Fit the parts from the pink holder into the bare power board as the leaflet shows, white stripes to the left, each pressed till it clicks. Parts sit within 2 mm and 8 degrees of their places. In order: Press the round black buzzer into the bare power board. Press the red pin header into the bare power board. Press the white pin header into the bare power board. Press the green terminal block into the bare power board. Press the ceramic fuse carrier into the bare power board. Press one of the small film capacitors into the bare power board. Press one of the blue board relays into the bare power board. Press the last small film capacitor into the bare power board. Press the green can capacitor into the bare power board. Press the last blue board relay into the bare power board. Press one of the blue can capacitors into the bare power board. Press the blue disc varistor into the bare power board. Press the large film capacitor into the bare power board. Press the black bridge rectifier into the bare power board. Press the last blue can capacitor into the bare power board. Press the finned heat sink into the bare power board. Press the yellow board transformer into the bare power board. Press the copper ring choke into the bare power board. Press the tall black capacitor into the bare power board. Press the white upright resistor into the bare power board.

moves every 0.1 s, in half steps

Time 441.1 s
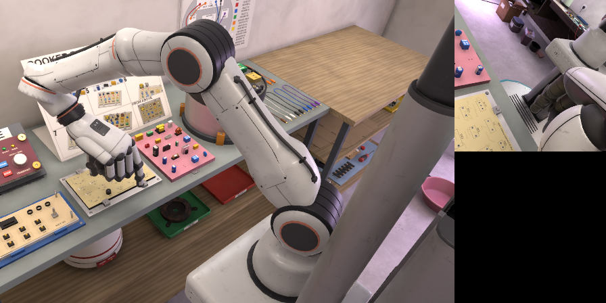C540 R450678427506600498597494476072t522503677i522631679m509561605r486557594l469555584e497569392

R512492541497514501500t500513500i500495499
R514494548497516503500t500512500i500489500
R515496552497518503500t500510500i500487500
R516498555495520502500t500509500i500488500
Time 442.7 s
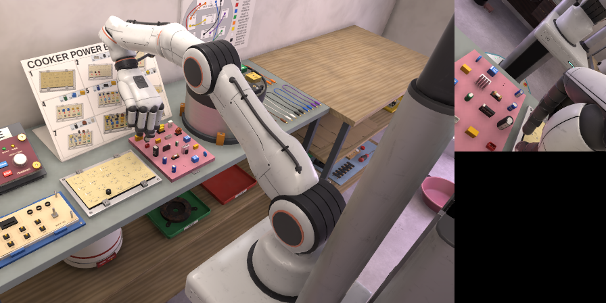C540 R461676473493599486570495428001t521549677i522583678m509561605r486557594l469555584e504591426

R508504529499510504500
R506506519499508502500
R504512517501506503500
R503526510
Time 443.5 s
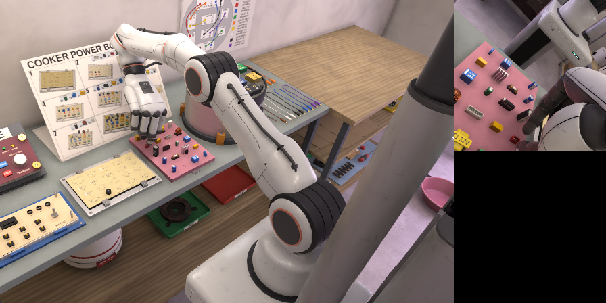C540 R462685479490598486565496424001t521550677i523583678m509561605r486557594l469555584e505599431

hold
hold
hold
hold
R506502500
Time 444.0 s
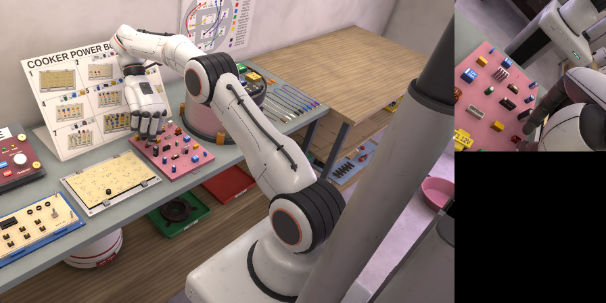C540 R462686479490598485565495424001t521550677i523583678m509561605r486557594l469555584e505599431

R508506501
R506510502
R504514500
R503512499
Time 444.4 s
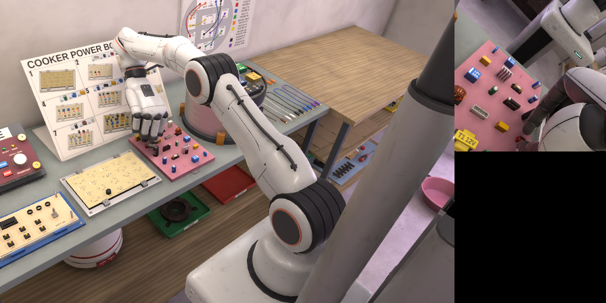C540 R463688479490598485565495424001t521550677i523583678m509561605r486557594l469555584e505600431

R503506499
R503502499
hold
hold
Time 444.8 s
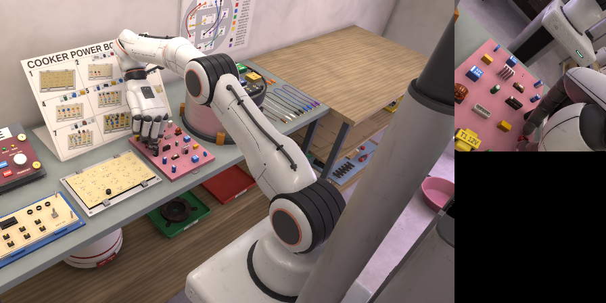C540 R463689479490598486565495424001t521550677i523583678m509561605r486557594l469555584e505600432

R501500498
R501502498t500504500i500497500
Rt500506500i500495500
Rt500506500i501494500
Rt500506500i501494500
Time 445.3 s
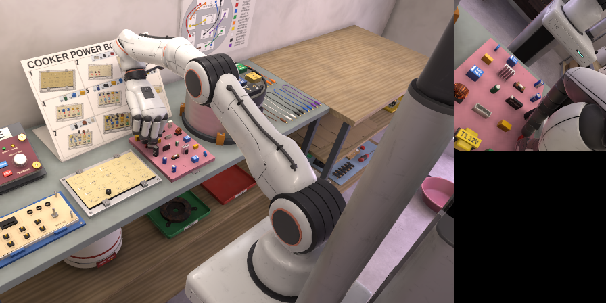C540 R463689480490598486565496424000t521554678i523579679m509561605r486557594l469555584e505600432

Rt501504498i501496498r500500499
Rt501505498i501496498m500500497r500501496l501501497
Rm500500496r500500496
Rm500500495r500500496l501501496
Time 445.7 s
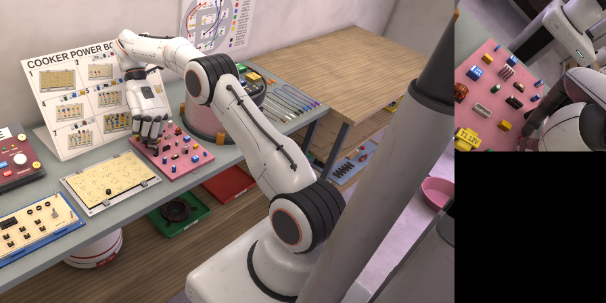C540 R463689480490598486565496424000t521554677i523579678m509561602r486557590l470556581e505600432

Rm500500496r500501496l500501497
hold
Rm500501498
R503500499
R503492499
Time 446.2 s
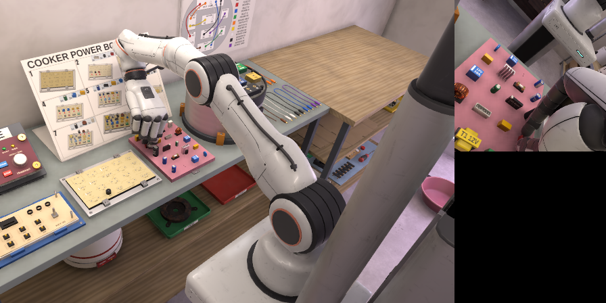C540 R463689480490598486565496424000t521554677i523579678m509562598r486558587l470557579e505600432

R501478498
R501458498
R501446496
R501452492
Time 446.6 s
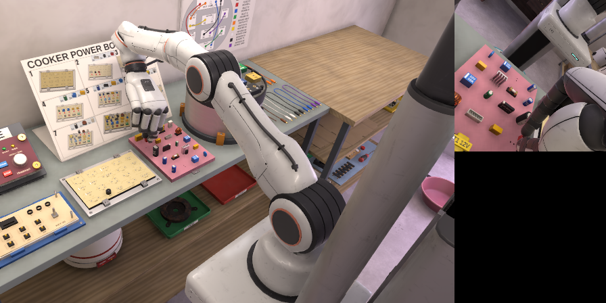C540 R462681479490598486565496424000t521554677i523579678m509563598r486558587l470557579e506597431

R497468484501500498500
R492484463
R489494445500500500500
R486496424502500501500
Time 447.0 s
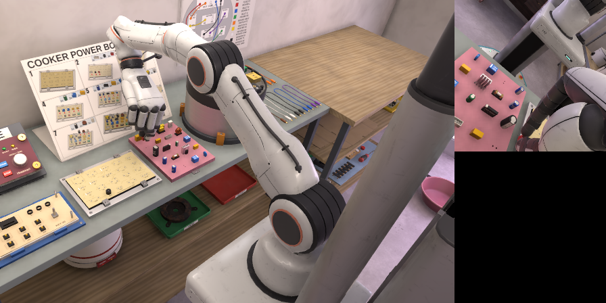C540 R461677472490599486565496424000t521554677i523579678m509563598r486558587l470557579e506589426

R484496411
R481496403501502503500
R480498401
R481496403
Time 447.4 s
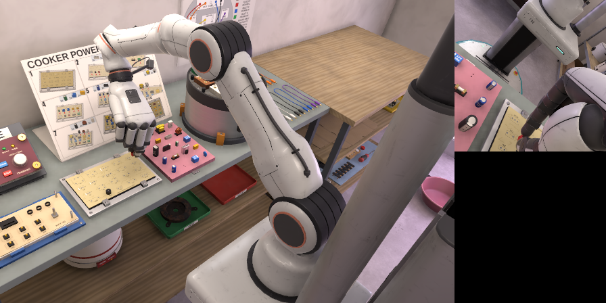C540 R456678452489599489564499423000t521554677i523579678m509563598r486558587l470557579e507575414

R481498408499500502500
R484504417
R487512433499500502500
R491524456
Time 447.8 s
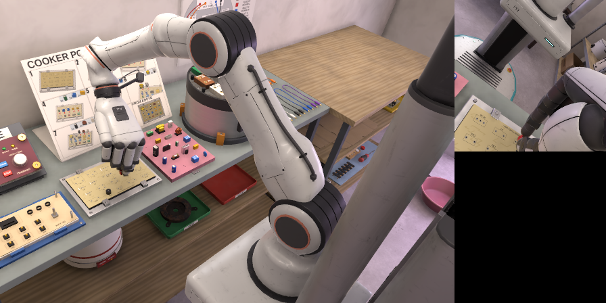C540 R452679434488599490564500423000t521554677i523579678m509563598r486558587l470557579e507568405

R496532475
R501528492
R501518496
hold
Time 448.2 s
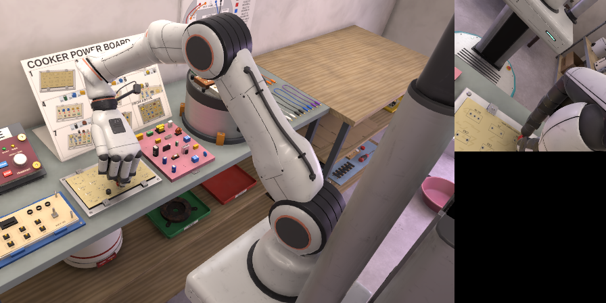C540 R451685431488599489564499423000t521554677i523579678m509563598r486558587l470557579e505569405

R502500501
hold
hold
R504498501500502500500
hold
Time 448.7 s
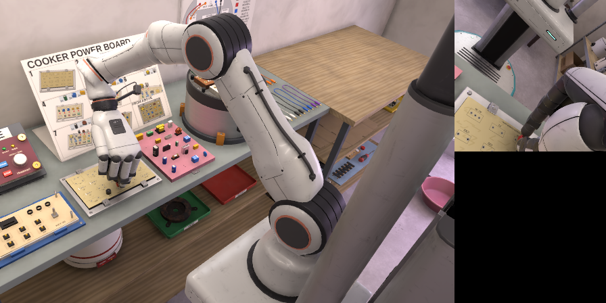C540 R451685431488599489564499423000t521554677i523579678m509563598r486558587l470557579e505569406

R504500500
R503502499
R502504501
R502504501
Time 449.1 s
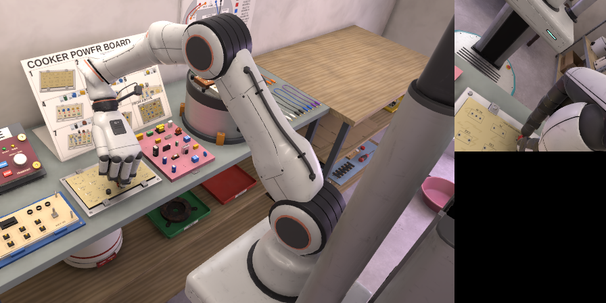C540 R451686431488599489563499423000t521554677i523579678m509563598r486558587l470557579e505569406

R503502499
R503502499
hold
hold
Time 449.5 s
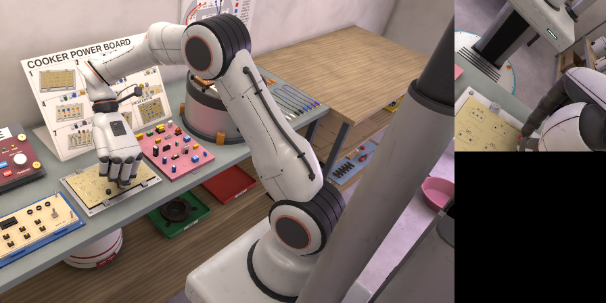C540 R451687431488599489563499423000t521554677i523579678m509563598r486558587l470557579e504570406

hold
hold
Rt501503499i500497499m500500499r500500499
Rt500501500i500499500m500500499
Rt500499500i500501500m500500501r500500501
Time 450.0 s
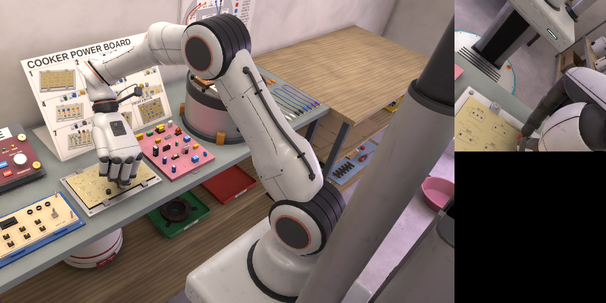C540 R451687431488599489563499423000t522554677i523579679m509563597r486558586l470557579e504570406

Rt500499500i500501500m500500501r500500501
Rt500498500i500502500
Rt500497500i500503500
Rt500494500i499506500m500500501r500500501l500500501
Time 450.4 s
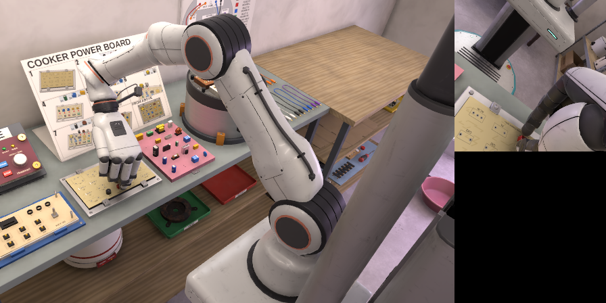C540 R451687431488599489563499423000t521552677i523581679m509563598r486558587l470557579e504570406

Ri499505500m500500503r500500503l500500502
Rt500497500i499503500m500499505r500499504l501498504
Rm500499505r500499504
Rm499500503l500500502
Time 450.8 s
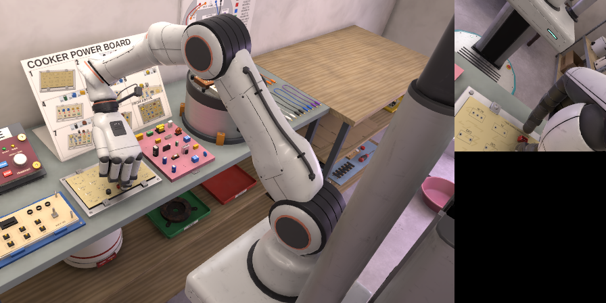C540 R451687431488599489563499423006t521547677i522586679m509562603r486557591l470555583e504570406

Rm499500502r500500502l500500502
hold
R503496499m500500501
R503492499
R502490501496498499500
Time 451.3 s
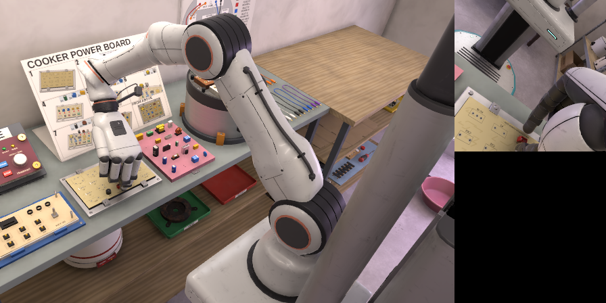C540 R451686431488599489563499423006t521547677i522586679m509562605r486557593l470555584e505569406

R500492500495496496500
R507494494
R515494484498498499500
R517492483
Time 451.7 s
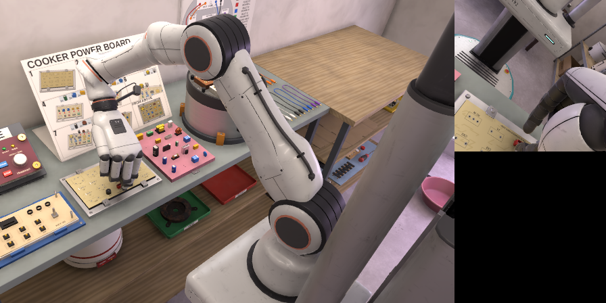C540 R453685429490599486565496424006t521547677i522586679m509562605r486557593l470555584e505569406

R513498488
R507502494
R503506499
R503510499
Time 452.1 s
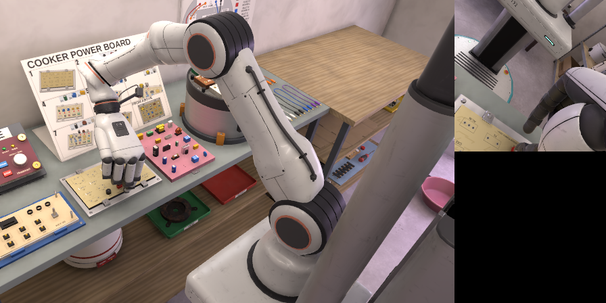C540 R454685428490598486565496424006t521547677i522586679m509562605r486557593l470555584e505568405

R503510499
R503510499
R503512499t501500500
hold
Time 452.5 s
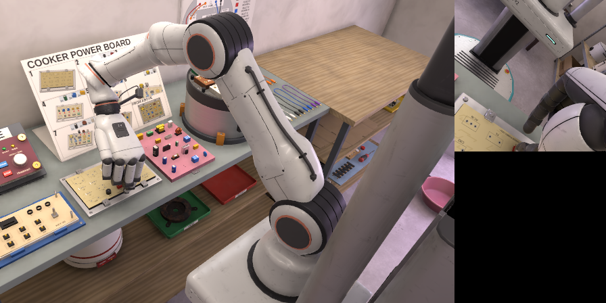C540 R454686428489599487565497424005t521548677i522586679m509562605r486557593l470555584e505569405

Rt501499500
hold
hold
R503502497
R503496497t502498501
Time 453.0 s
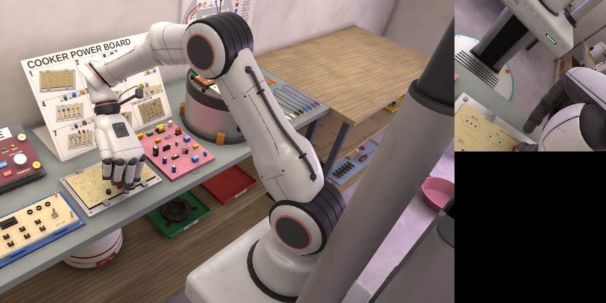C540 R454686428489599487565497424005t521548676i522586679m509562605r486557593l470555584e505568405

R503492497
R503486499
R505480504
R508476514t499503500i500497500
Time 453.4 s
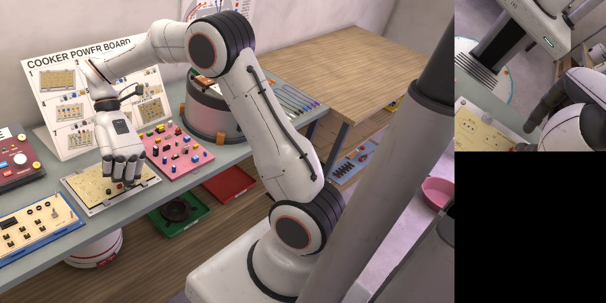C540 R454683429490598486565496424006t522546677i522586679m509562605r486557593l470555584e506568404

R513474533501500498500t499505499i500495499m500500499r499500499l500500499
R521474553t499503500i500498500m500500501r499500501l501500500
R528484573501500496500m500500501r500500501
R534494587i500501500l500500501
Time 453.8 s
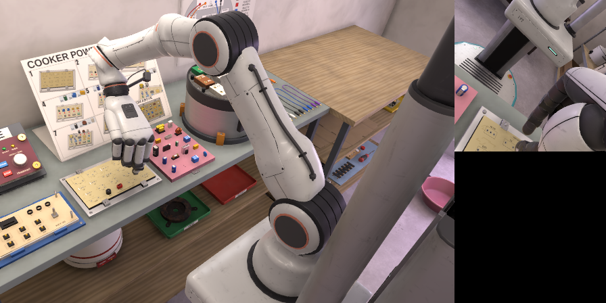C540 R459679442491599487565496424001t521550677i522583679m509562606r486557594l470555584e508569408

R535500594503500497500
R536500597
R535500594503500497500
R536500597506500496500
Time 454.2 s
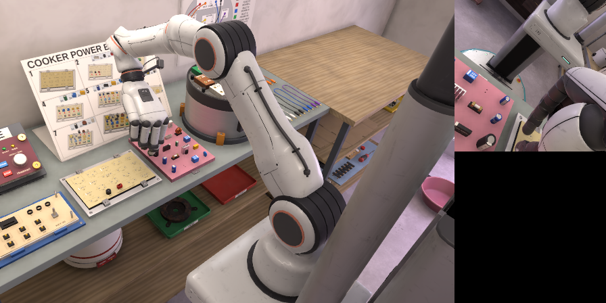C540 R466679463493599488565495424001t521550677i523583678m509562606r486557594l469555585e509576418

R536500597506500496500
R534500596505500498500
R534502592505500498500
R532502587506500496500
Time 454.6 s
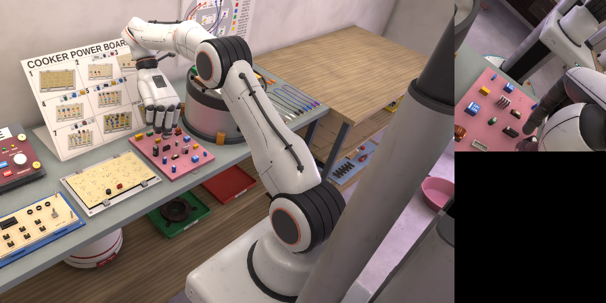C540 R474679483495599490565496424001t521550677i523583678m509562606r486557594l469555585e510588429

R528504574
R519510552
R511520532
R505530515
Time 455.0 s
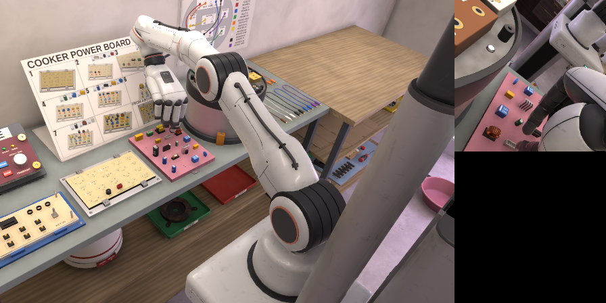C540 R478682493496599491565496424001t521550677i523583678m509562606r486557594l469555585e511600435

R500528504
R500518500
R500506500
hold
